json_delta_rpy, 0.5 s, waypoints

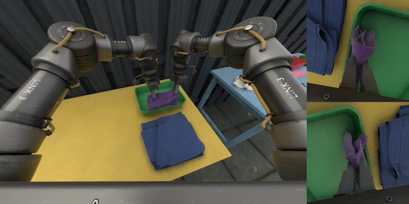R 605 -142 966, -18 3 -98, -94 -30 16, 8. L 560 -3 966, -12 -13 -98, 94 29 -15, 8. Base. Camera 127 -1 1417, 65 0 -76, 0 -100 0

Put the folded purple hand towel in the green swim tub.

{"right": {"position": {"x": 99.4, "y": 31.0, "z": -76.8}, "rotation": {"roll": 5.1, "pitch": -12.4, "yaw": -1.9}, "grip": 0.00}, "left": {"position": {"x": 103.8, "y": 32.5, "z": -75.3}, "rotation": {"roll": 3.1, "pitch": -13.0, "yaw": -1.5}, "grip": 0.04}}
